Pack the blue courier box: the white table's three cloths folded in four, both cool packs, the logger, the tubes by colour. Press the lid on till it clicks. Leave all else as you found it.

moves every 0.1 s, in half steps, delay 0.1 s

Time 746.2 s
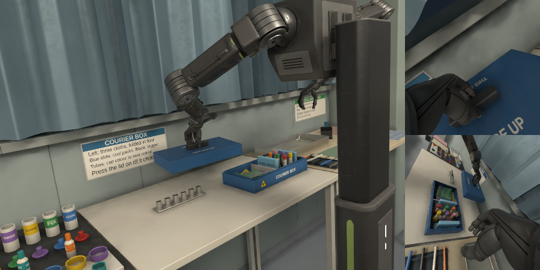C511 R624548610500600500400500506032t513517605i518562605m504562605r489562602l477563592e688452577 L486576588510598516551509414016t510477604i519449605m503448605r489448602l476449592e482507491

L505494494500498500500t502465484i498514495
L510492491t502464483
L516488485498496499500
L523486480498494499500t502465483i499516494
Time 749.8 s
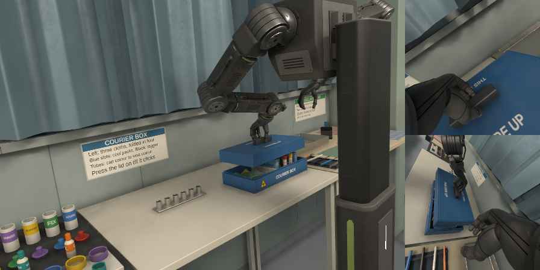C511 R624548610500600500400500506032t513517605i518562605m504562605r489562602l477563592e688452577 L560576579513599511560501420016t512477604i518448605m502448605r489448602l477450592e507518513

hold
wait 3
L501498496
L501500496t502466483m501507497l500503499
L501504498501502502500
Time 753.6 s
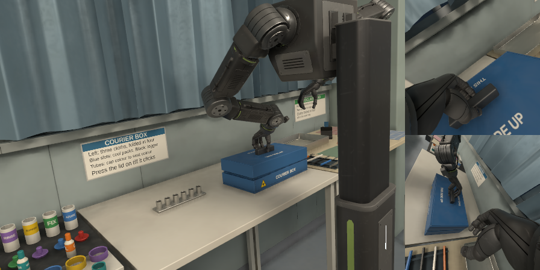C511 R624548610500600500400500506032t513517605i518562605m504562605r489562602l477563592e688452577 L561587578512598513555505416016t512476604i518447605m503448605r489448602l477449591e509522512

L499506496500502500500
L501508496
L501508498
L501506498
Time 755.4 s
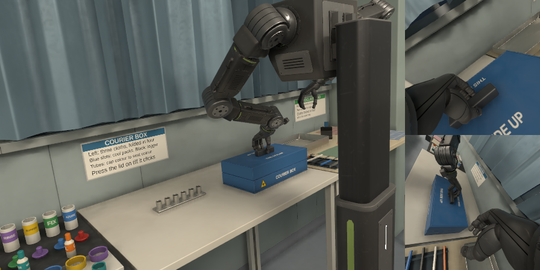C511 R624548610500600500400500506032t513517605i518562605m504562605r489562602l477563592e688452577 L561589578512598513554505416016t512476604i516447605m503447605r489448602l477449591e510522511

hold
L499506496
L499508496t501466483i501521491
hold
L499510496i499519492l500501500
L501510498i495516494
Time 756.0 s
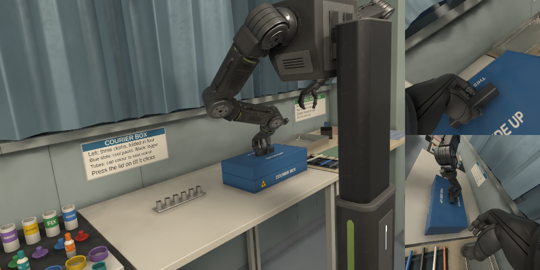C511 R624548610500600500400500506032t513517605i518562605m504562605r489562602l477563592e688452577 L561589578512598514554505416016t514476604i523447605m503448605r489449602l478449591e510523511

L503512497
Lt500465482i496518492
L501514496i497520492l500502500
L499514496500500500500i497521491m501509497l501502500
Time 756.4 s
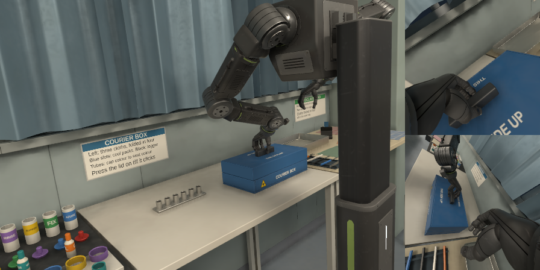C511 R624548610500600500400500506032t513517605i518562605m504562605r489562602l477563592e688452577 L561589578512598514554505416016t512475604i520446605m503447605r489448602l477449591e510523511

L499516496
hold
L499518496t506464481m501511495r501504499l500502500
L497520497
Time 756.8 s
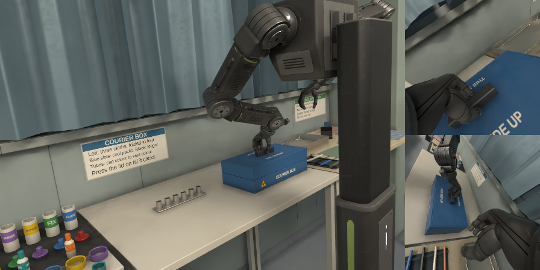C511 R624548610500600500400500506032t513517605i518562605m504562605r489562602l477563592e688452577 L562589579512598514554505416015t512475604i515446605m503447605r489448602l477449592e510523511

hold
L499520496
hold
L499522496
hold
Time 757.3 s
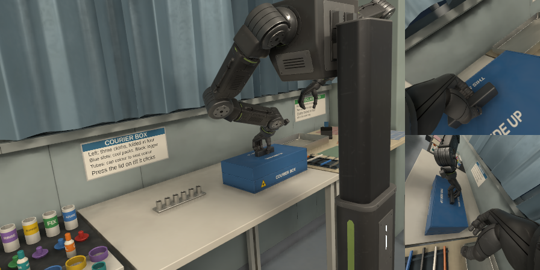C511 R624548610500600500400500506032t513517605i518562605m504562605r489562602l477563592e688452577 L562590578512598514553506416015t513475604i515446605m504447604r489448602l477449592e510523511

L499524496
hold
L499526496
hold
L499528496
L498498501500500500500
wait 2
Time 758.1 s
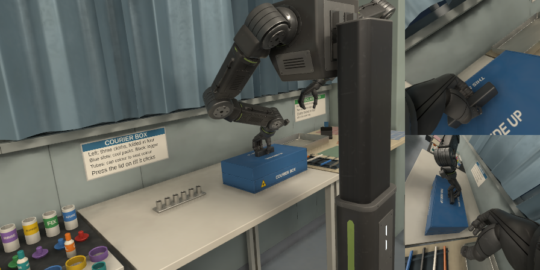C511 R624548610500600500400500506032t513517605i518562605m504562605r489562602l477563592e688453577 L562590579512598514553505415015t513475604i514446605m504447604r489448602l477449592e510523511

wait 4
R499500498
hold
hold
L499500498
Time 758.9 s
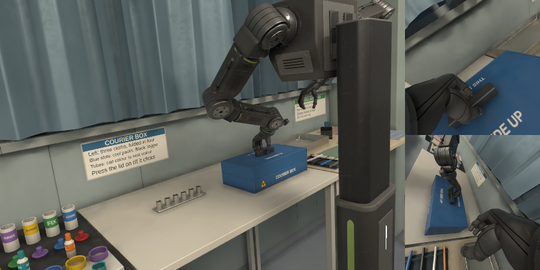C511 R624548610500600500400500506032t513517605i518562605m504562605r489562602l477563592e688452577 L562590579512598514553505415015t513475604i514447605m504447604r489448602l477449592e510523510

hold
L498498499
hold
hold
L499496498
hold
hold
hold
L499494498
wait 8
L499496498500500500500
hold
hold
hold
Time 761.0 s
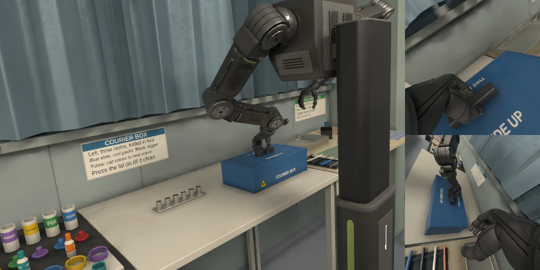C511 R624548610500600500400500506032t513517605i518562605m504562605r489562602l477563592e688452577 L561589579513598514553505415016t513476604i515446605m504447605r489448602l477449592e510523510

L499498498t503477491i502513496m500507498r500503499
Lt500496499i501502500m500501500r500501500l500501500
Lt500501500i499499500m500499500r500499500l500499500
Lt500501500i499499500m500498500r500498500l500498500
L501500496t500501500i499498500m500498500r500497500l500497500
Li499497500m500497500r500497500l500497500
Lt500507500i500493500m500493500r500492500l500490500
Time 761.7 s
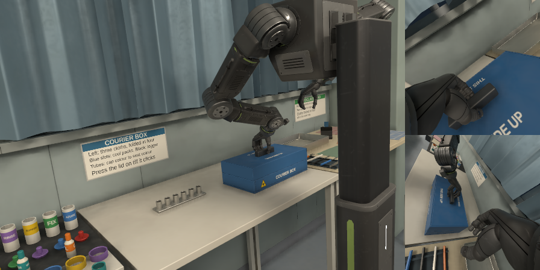C511 R624548610500600500400500506032t513517605i518562605m504562605r489562602l477563592e688452577 L562589579512598514553505415022t513479604i514443605m503444605r489445602l477446592e510523510

Lt500510500i501490500m500490500r500490500l499486500
Lt500508500i501493500r500491500l500489500
Lt500503500i501497500
Li503499500
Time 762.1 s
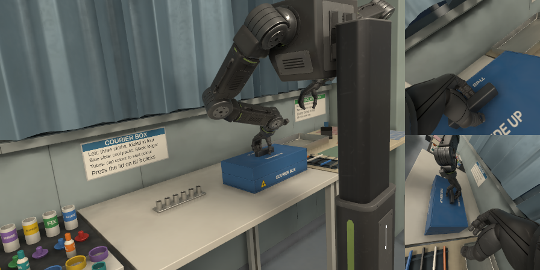C511 R624548610500600500400500506032t513517605i518562605m504562605r489562602l477563592e688452577 L561589579512598514553505415040t513487605i515435606m503435605r489435602l477433592e510523510

hold
L499494498t500501500i502499500m500499500r500499500l500498500
L499484498502500501500
L499472498t500503500i500497500m500497500r500497500l500497500
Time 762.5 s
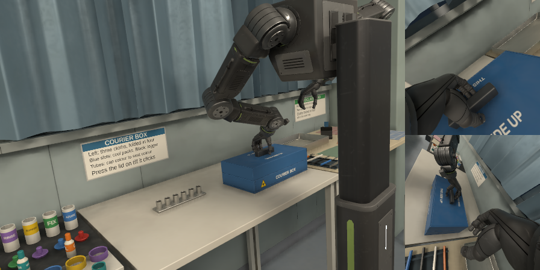C511 R624548610500600500400500506032t513517605i518562605m504562605r489562602l477563592e688452577 L561589579512598514553505415041t513488605i518434606m503434605r489434602l477431592e509523510

L499458498503502503500
L499448496503506503500t500504500i500496500m500496500r500496500l500497500
L496440495506508505500l500497500e475474508
L493440490505510503500t500504500i500497500m500497500r500496500l500497500e468470504
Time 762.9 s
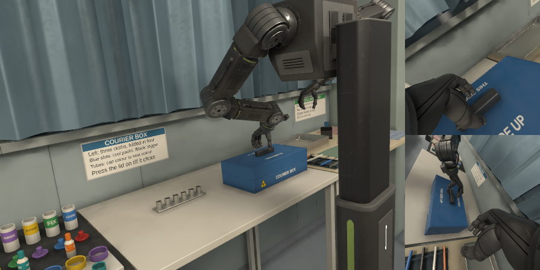C511 R624548610500600500400500506032t513517605i518562605m504562605r489562602l477563592e688452577 L561582579511598516551508414049t512491605i518430606m503430605r489429602l477427592e507521511

L483442480505512503500t500504500i500497500m500497500r500496500l500497499
L474444470505514503500t500504500i500496500m500496500r500496500l500497499
L466448462505514503500t500504500i500496500m500496500r500496500l500497499
L457452455502514501500t500504500i500496500m500496500r500497500l500496498
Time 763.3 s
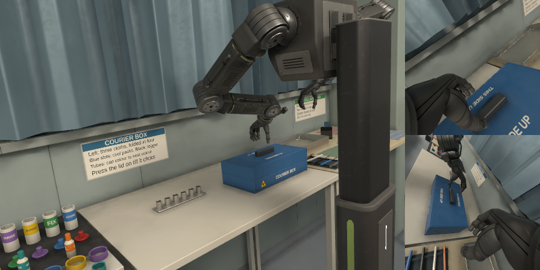C511 R624548610500600500400500506032t513517605i518562605m504562605r489562602l477563592e688452577 L558573575511598517545511411058t512496605i518425606m503425605r489425602l477425592e500516509

L454454451502514501500t500504500i500496500m500496500r500497500l500496498e436462461
L451458448502514501500t500504500i500496500m500496500r500496500l500496498e434458455
L448460445502512501500t500504500i500496500m500496500r500496500l499495498e437456450
L442462440501512502500t500504500i500496500m500496500r500496500l499494498
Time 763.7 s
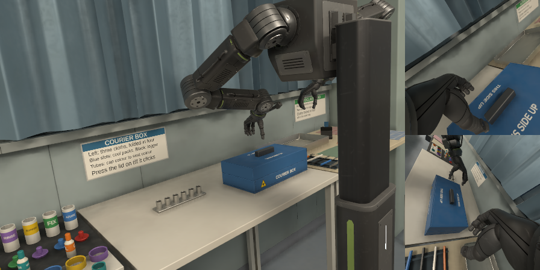C511 R624548610500600500400500506032t513517605i518562605m504562605r489562602l477563592e688452577 L551566568511598518538513408068t512501605i518420606m503421605r489420602l478422591e490510502

L436462436501510502500t500503500m500497500r500497500l499494498
L431464431501510502500t500504500i500496500m500496500r500496500l499495498
L425466427501510504500e438448408
L422470423499510504500t500503499i500497499m500496500r500496500l500496498e442442400
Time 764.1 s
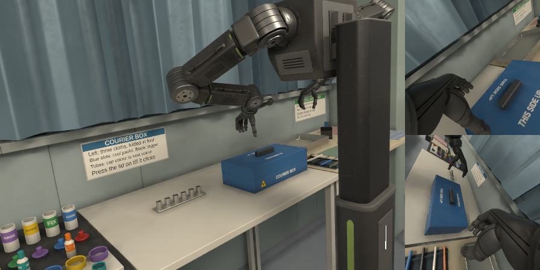C511 R624548610500600500400500506032t513517605i518562605m504562605r489562602l477563592e688452577 L540561558511598518533514407078t512506605i518415605m503416605r489415602l476416588e480503489

L422472421499508504500e451440394
L425476427499506502500t500502499i500498499m500497500r500497500e461444393
L437482438499504502500e473454406
L454488453e483466430
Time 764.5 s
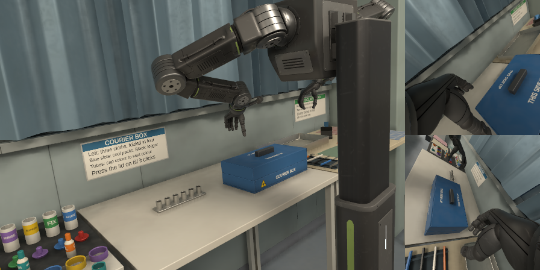C511 R624548610500600500400500506032t513517605i518562605m504562605r489562602l477563592e688453577 L528557547510598517529514405080t512508604i518416606m503412605r489412602l477414587e473495473

L472492471
L487496485500502500500
hold
hold
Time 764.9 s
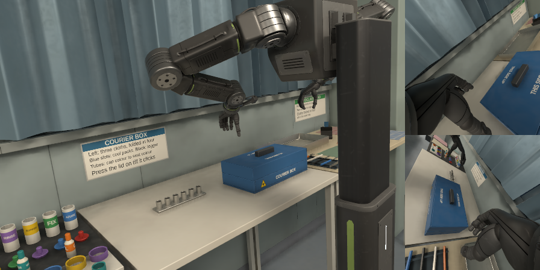C511 R624548610500600500400500506032t513517605i518562605m504562605r489562602l477563592e688453577 L525556544510598517528514405080t512508603i518416606m503412605r489411602l477414587e472492468

hold
hold
hold
hold
